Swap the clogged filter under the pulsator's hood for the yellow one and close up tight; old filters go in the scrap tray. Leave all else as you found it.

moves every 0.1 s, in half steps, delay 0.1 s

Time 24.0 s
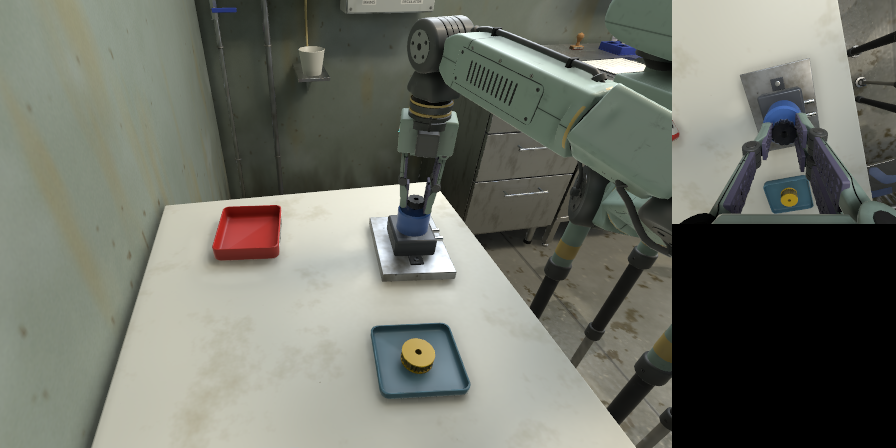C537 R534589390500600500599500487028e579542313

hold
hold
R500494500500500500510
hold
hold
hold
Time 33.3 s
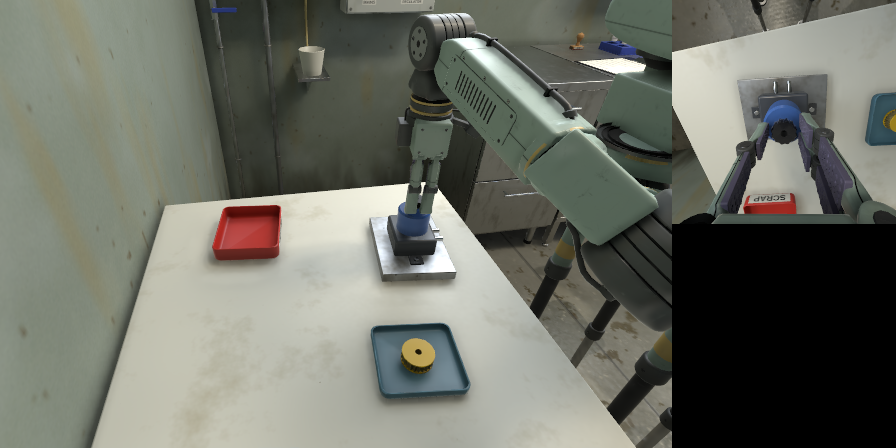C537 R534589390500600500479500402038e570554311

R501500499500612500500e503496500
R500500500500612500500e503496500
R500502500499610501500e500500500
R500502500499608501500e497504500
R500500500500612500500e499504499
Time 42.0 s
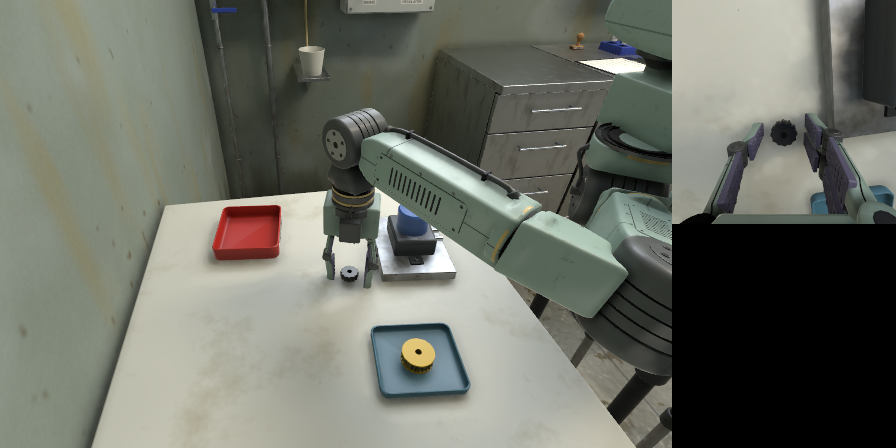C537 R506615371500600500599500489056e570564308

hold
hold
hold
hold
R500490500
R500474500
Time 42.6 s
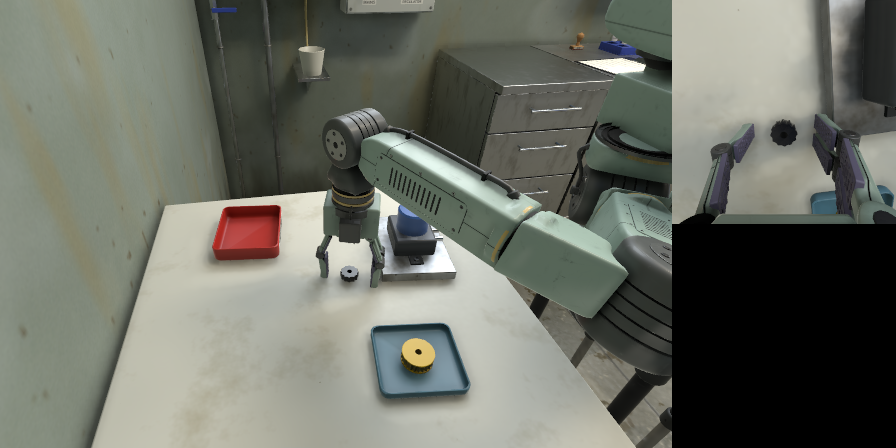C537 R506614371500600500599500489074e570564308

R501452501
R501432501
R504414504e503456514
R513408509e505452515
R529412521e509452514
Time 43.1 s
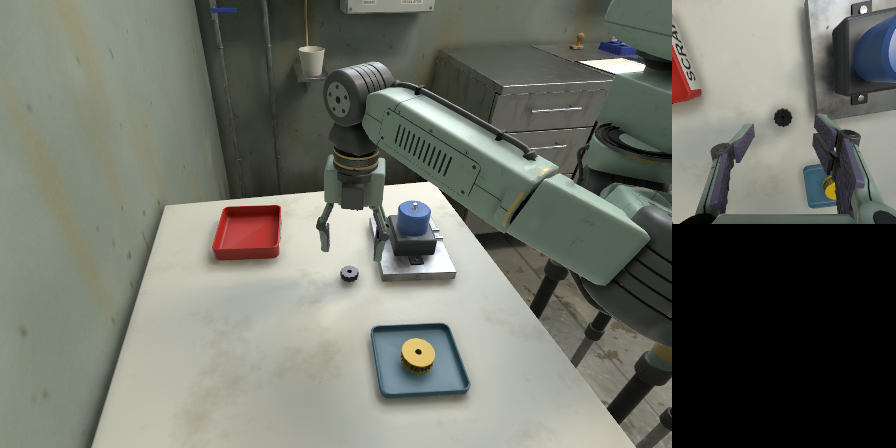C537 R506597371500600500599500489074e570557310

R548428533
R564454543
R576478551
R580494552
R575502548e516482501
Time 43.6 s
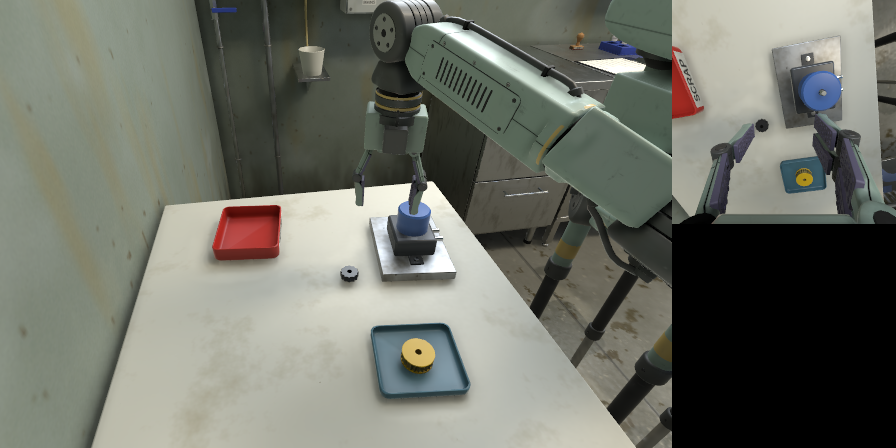C537 R522583382499600500599501489074e574547312

R562506541e511484502
R544510529e506492503
R523514516
R509512505
hold
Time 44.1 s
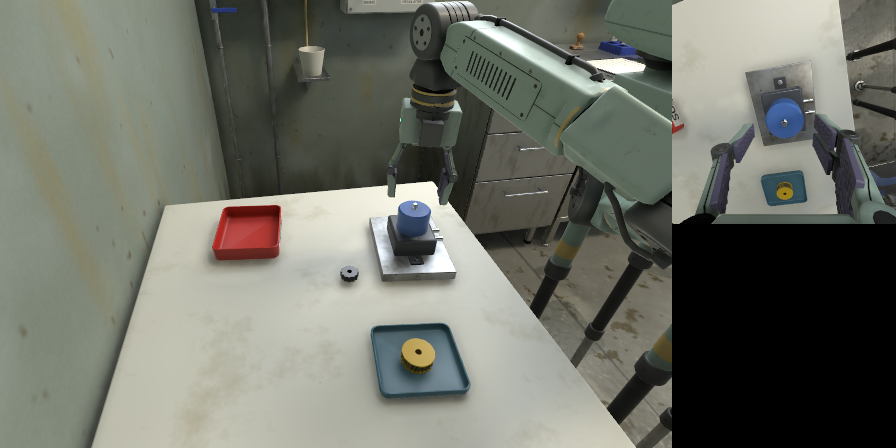C537 R535585390499600500599501489074e576544313

R500502500
hold
hold
R500518500
R500536500
R499550499
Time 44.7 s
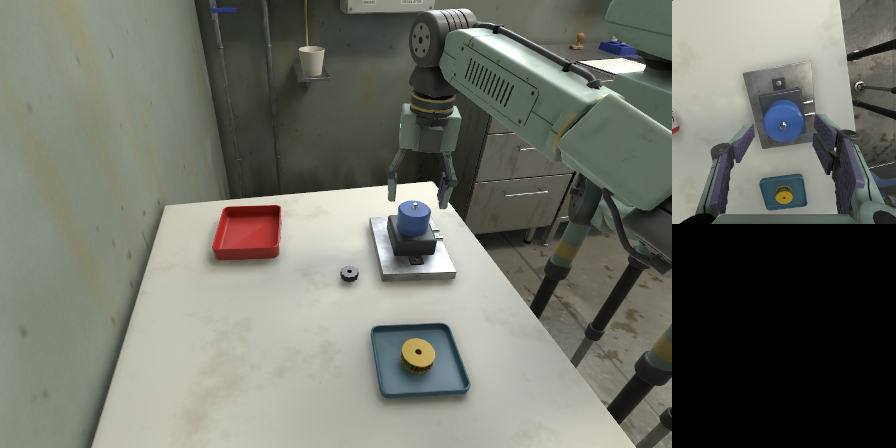C537 R535588390500600500599500489074e576545312

R499556499
R500546500
R501528501
R500510500
hold
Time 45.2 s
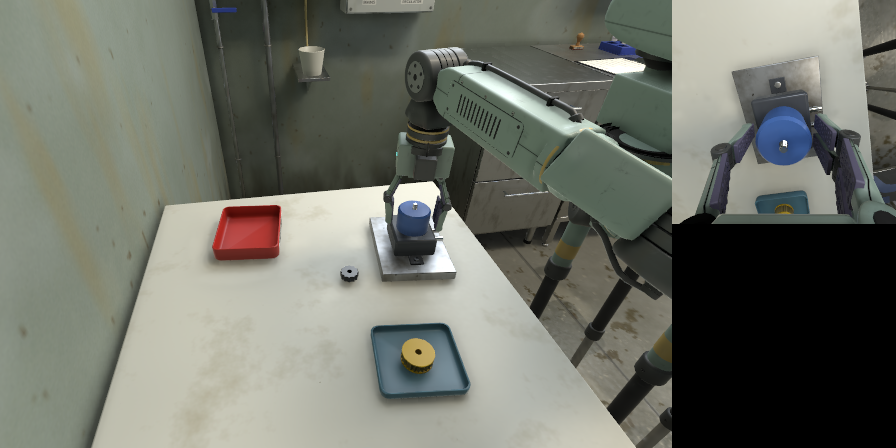C537 R535599390500600500599500489074e575550310

R500500500
hold
R500500500500502500478
hold
hold
hold
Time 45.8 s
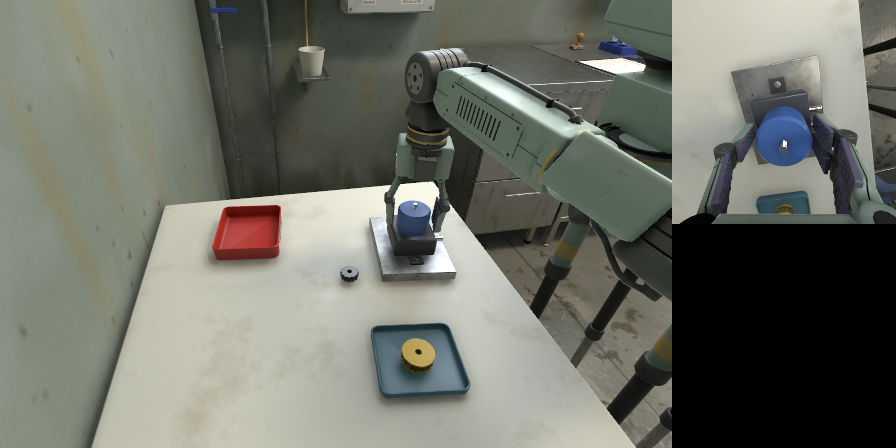C537 R535600390500600500599500488067e575550310

hold
hold
R500498500
R500480500
R500458500
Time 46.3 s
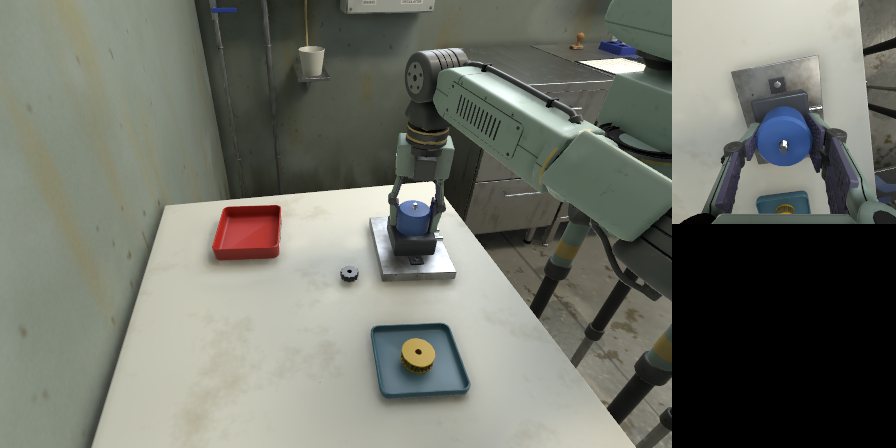C537 R534598390500600500599500488056e575550310

R500430500
R494414503
R466426523
R432456541
R413482553e436472563
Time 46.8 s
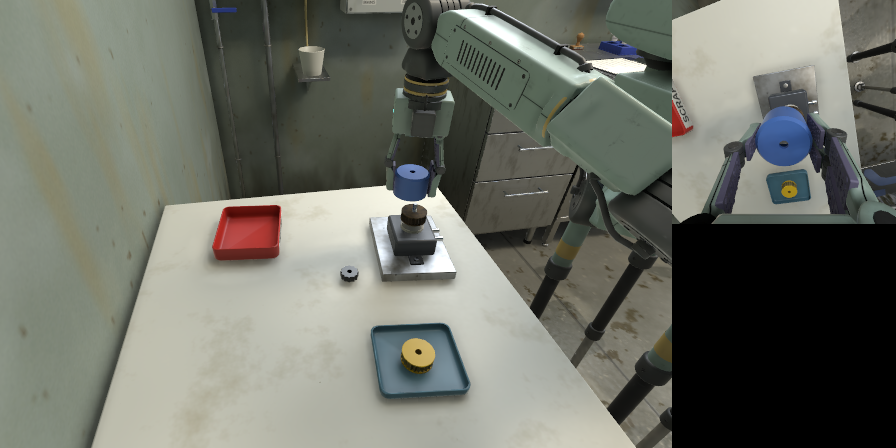C537 R527580394501600500599499488056e570542318

R406498557e433482566
R405512556e429502565
R409530555e420536557
R427560544e431552540
R445588533e449552523
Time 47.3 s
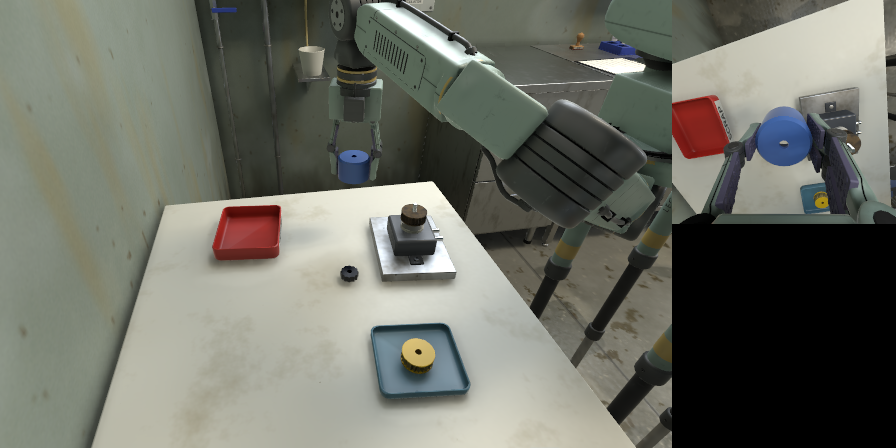C537 R506584408501600500599499488056e554543332

R465602520e470546505
R485606511
R494594503
R500570500
R501546499
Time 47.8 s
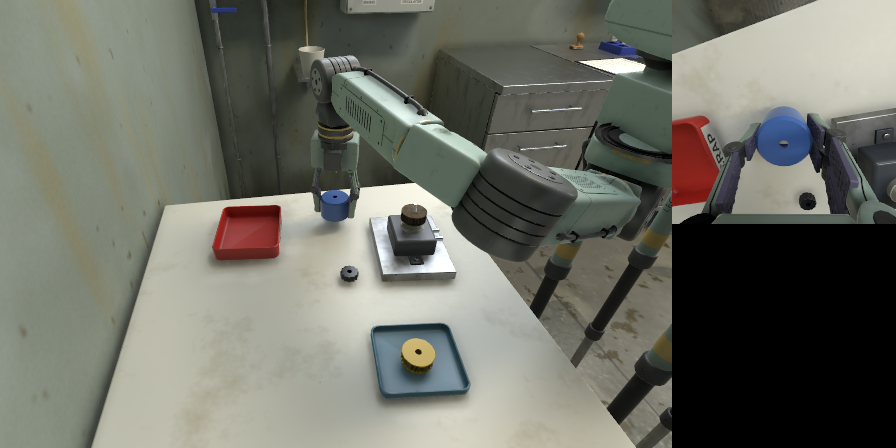C537 R499611411500600500599500488056e545557334

R500522500
R500508500
hold
hold
R500502500500500500512
hold
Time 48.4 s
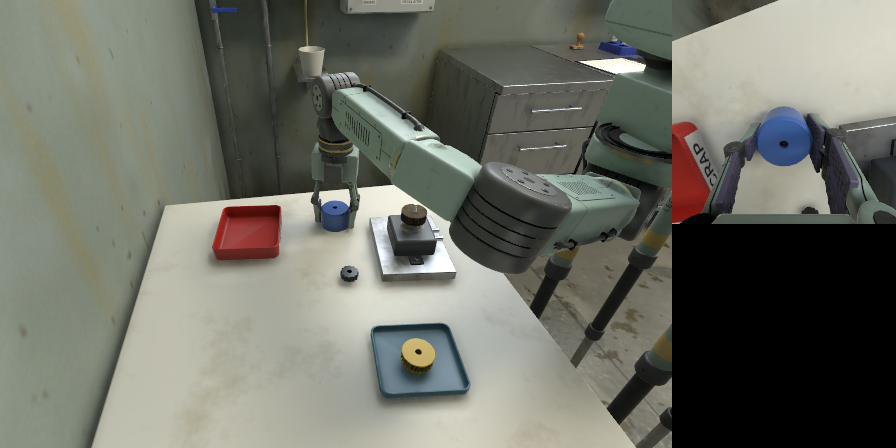C537 R499613411500600500599500488056e545559333

hold
hold
hold
hold
R500494500
R500482500
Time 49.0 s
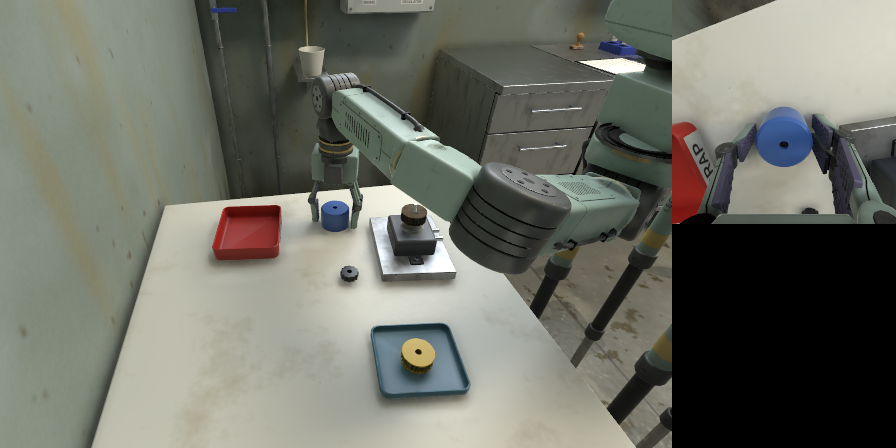C537 R499614411500600500599500488068e545559333

R500466500
R500454500e506474505
R503436500e509464508
R506418497e513462507
R518410489e521460501
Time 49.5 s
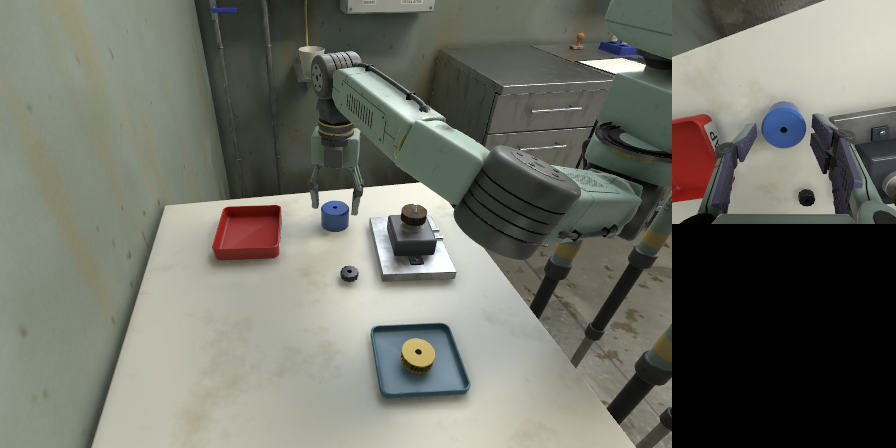C537 R500601411500600500599500488068e547552335

R534412477e531460487
R554434468e541470470
R571462459e551482454
R582484450
R584496447
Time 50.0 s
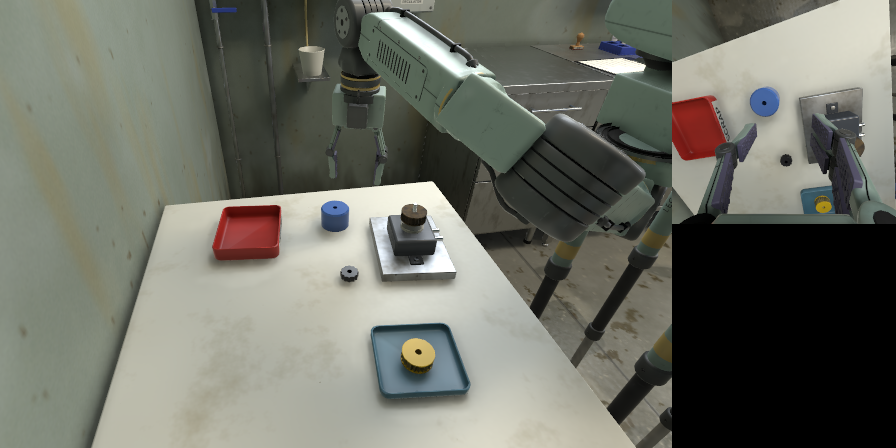C537 R511584405499600500599501488068e555545329

R582502450
R579504453
R565506462
R543510474
R524512486
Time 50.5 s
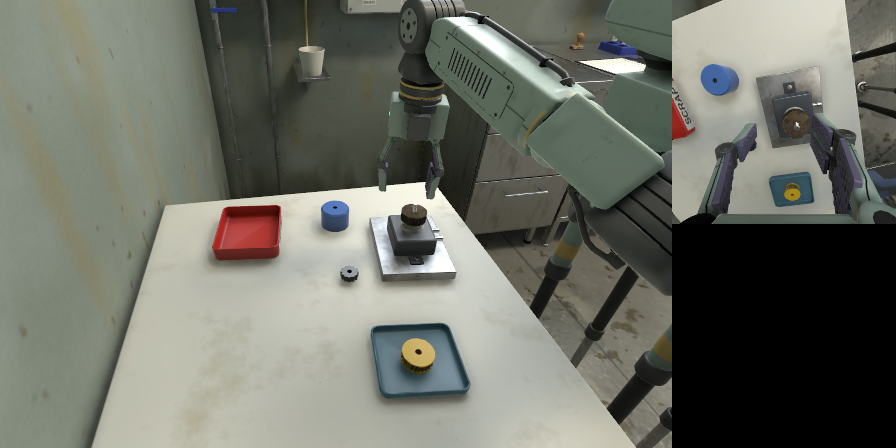C537 R531584392499600500599501488068e571547314

R510512495
hold
hold
hold
R500514500501500499492
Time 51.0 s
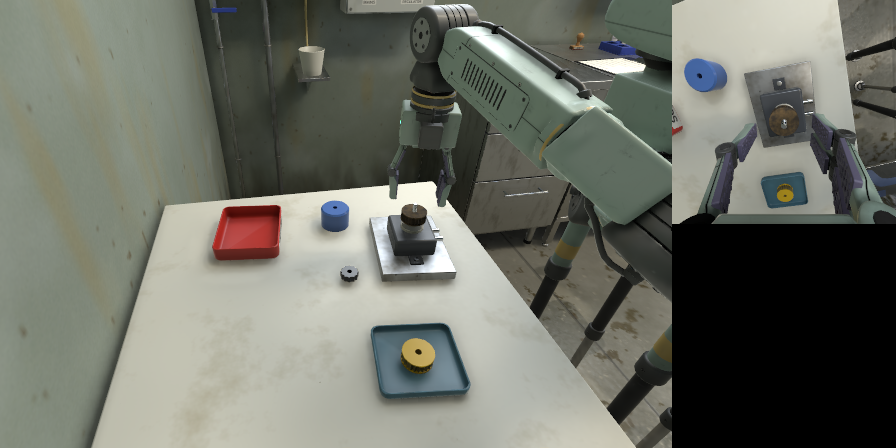C537 R535586390500600500599500488068e573549312

R500528500
R499538499
R500540500
R500532500
R501520499
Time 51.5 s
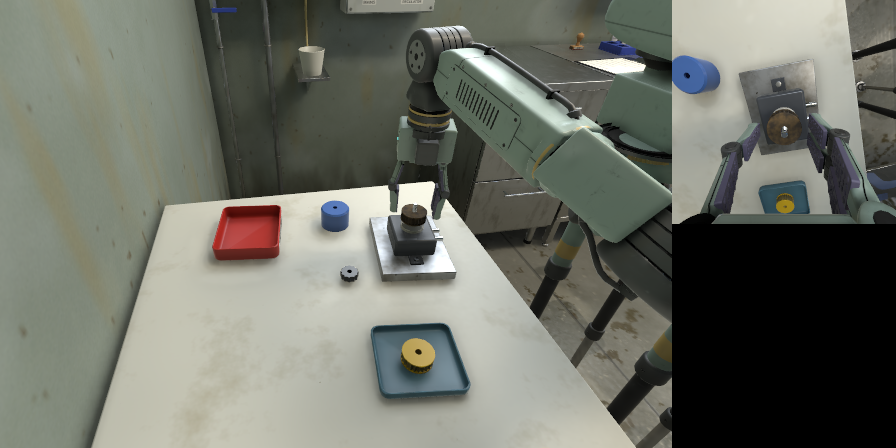C537 R534593390500600501599500488060e572553311

R501510499
hold
hold
R499500501500500500481
hold
R500500500
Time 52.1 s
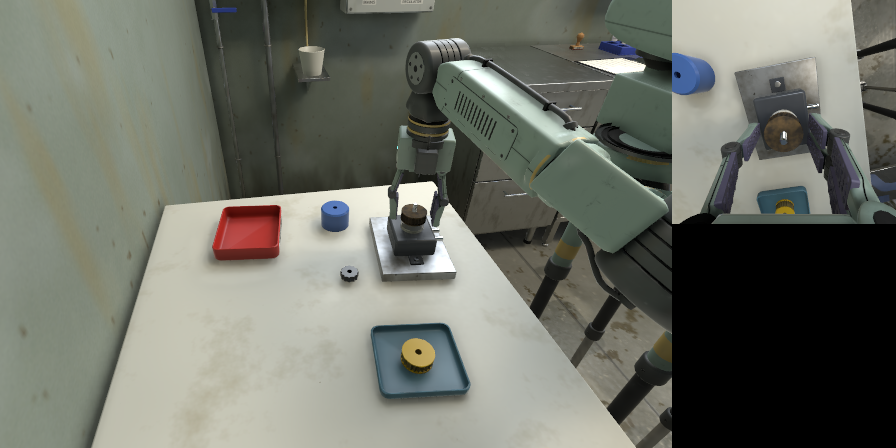C537 R535596390500600501599500488060e572554310

hold
hold
hold
R500498500
R500486500
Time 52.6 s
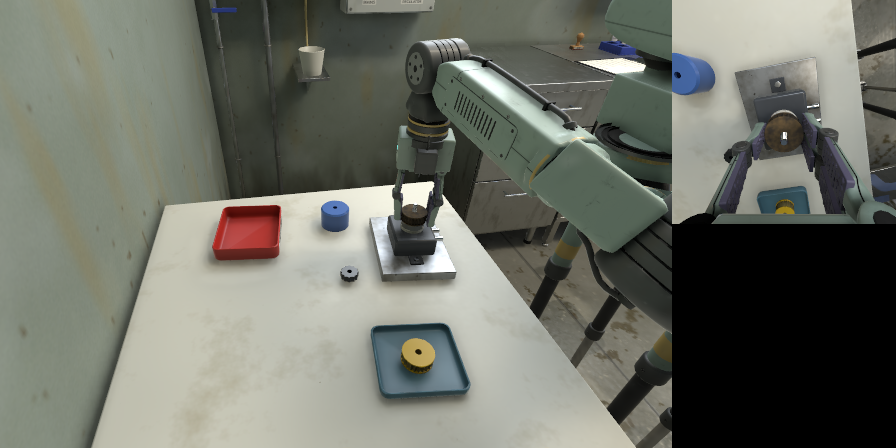C537 R535596390500600500599500488044e572554310

R500470500499498501500
R500448500
R493434502
R459442506
R421462509e463476537
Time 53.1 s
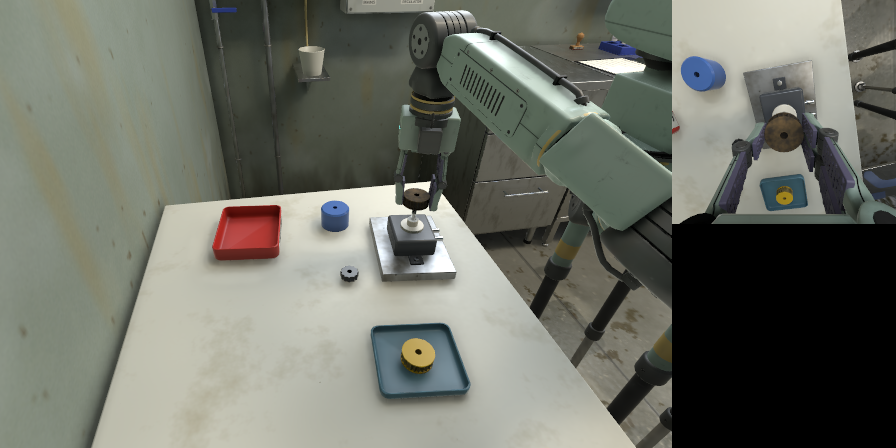C537 R534586390500600500599500489044e573549312

R398486510
R390500510
R391512511
R389520511
R389528511e444514549
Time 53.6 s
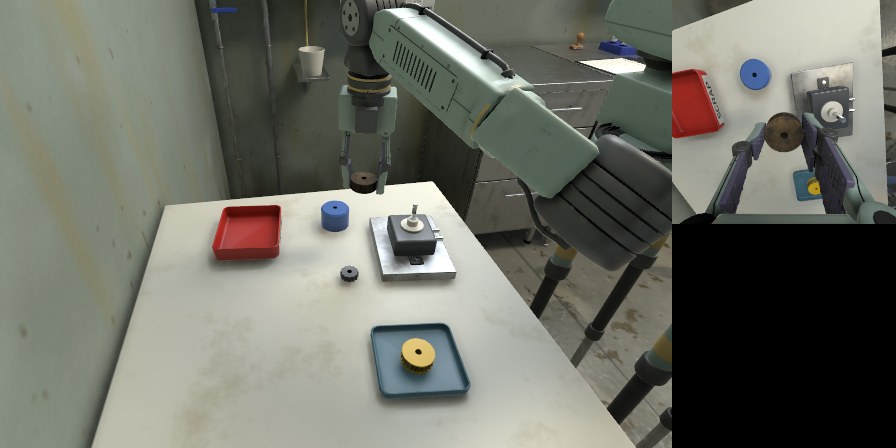C537 R509581393501600500599499489044e559547323

R391534511e448514550
R394536511e448518553
R394538511e447524557
R394538511e447526563
R397540511e450526568
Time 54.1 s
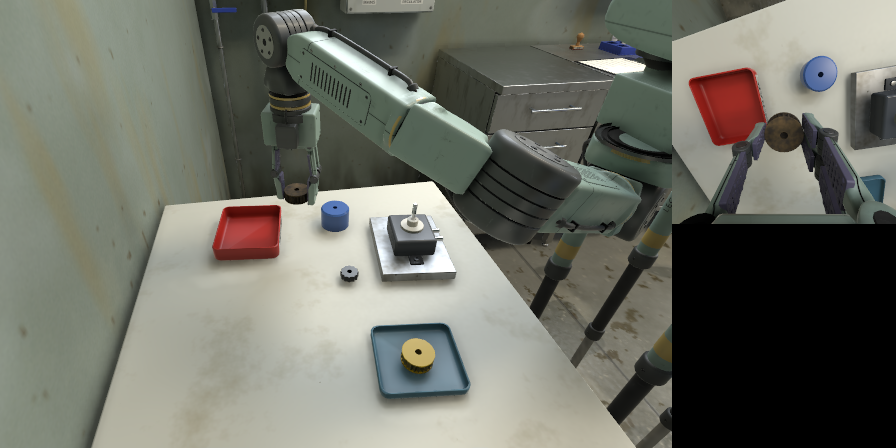C537 R476591396501600500599499489044e541554342

R413546509e458530560
R431548507e469526548
R456540503
R480528501
R493516502
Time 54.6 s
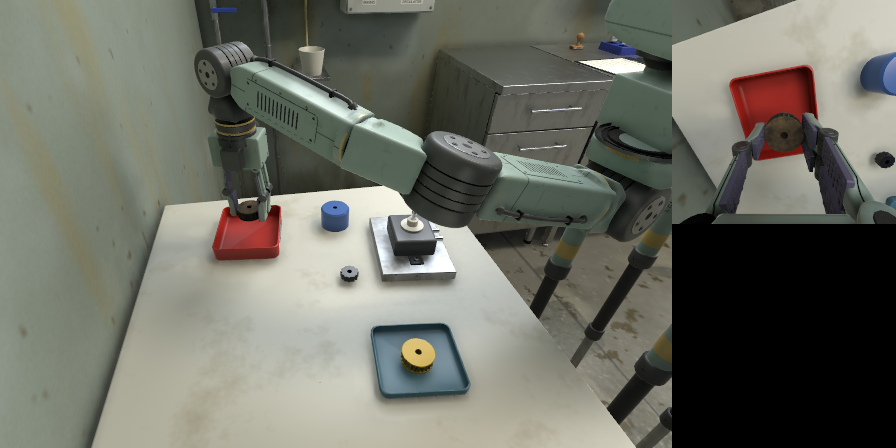C537 R458601398501600500599499489044e534559353

hold
hold
hold
R498512509
R495526517
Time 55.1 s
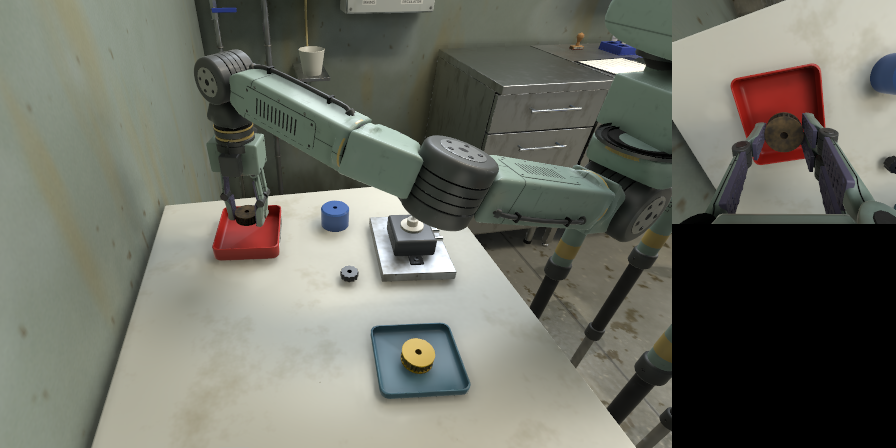C537 R457603399500600500599500489044e533560353

R496542516
R498548509
R499540501
R500526500
hold
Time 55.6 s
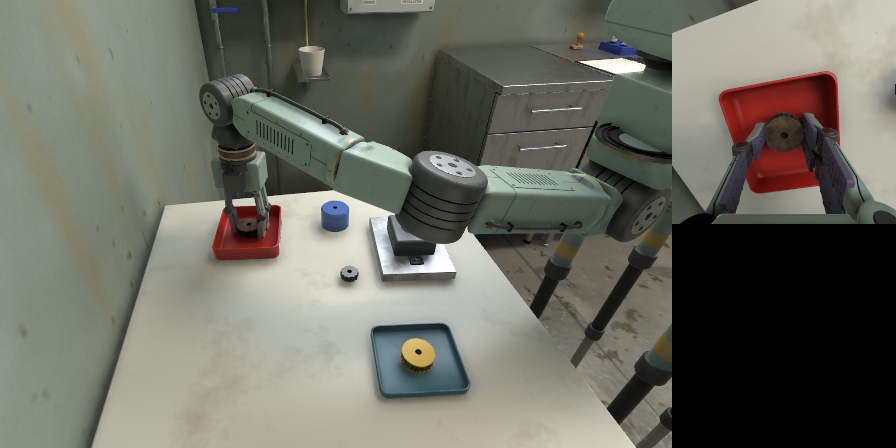C537 R457613401500600500599500489044e532565353

R500502500500502500500
hold
hold
R500502500500500500516
hold
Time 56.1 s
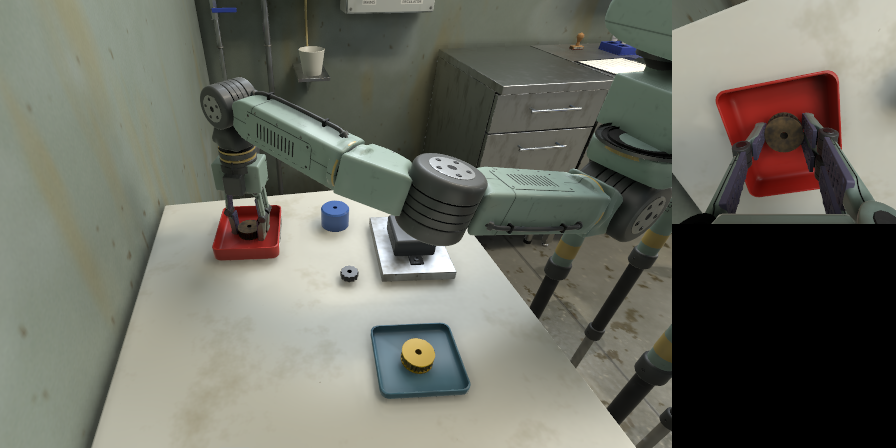C537 R457614401500600500599500488044e532566353

hold
hold
hold
hold
R500496500
R500472500
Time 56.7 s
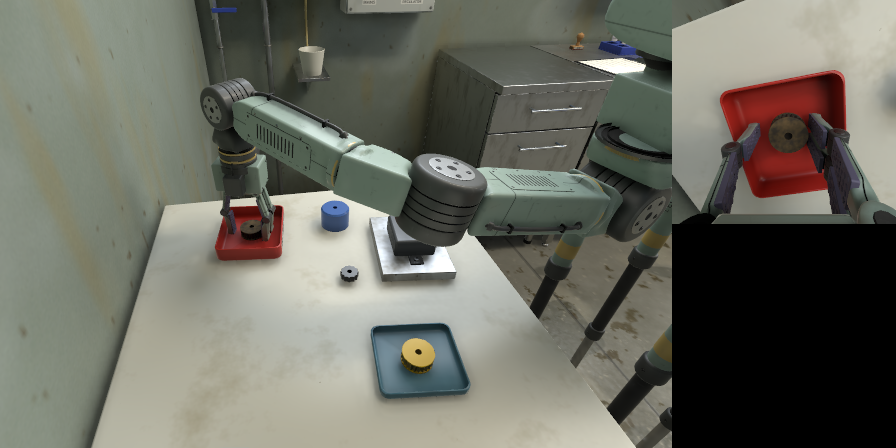C537 R457614401500600500599500488060e532566353

R503448497e505470507
R523442478e516464480
R545452454e533468443
R563470435
R571488429
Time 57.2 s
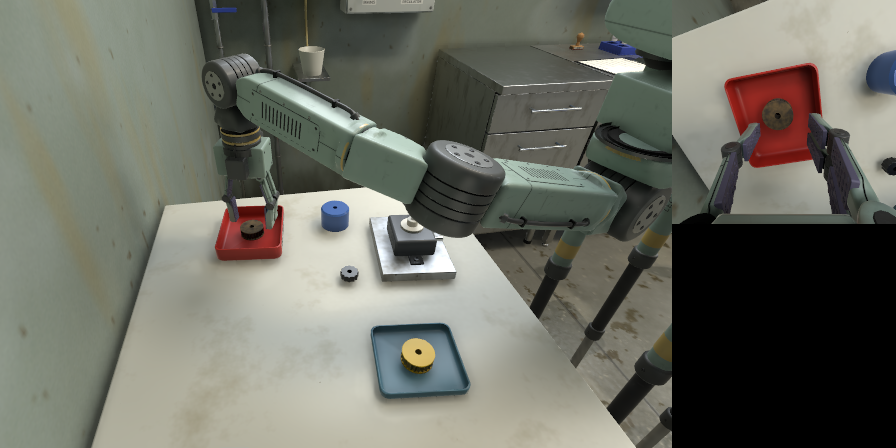C537 R463602395499600500599501488060e539559343

R574500426
R578502422e566498411
R576500423e569496419
R576500426e571500426
R576502426e574504432
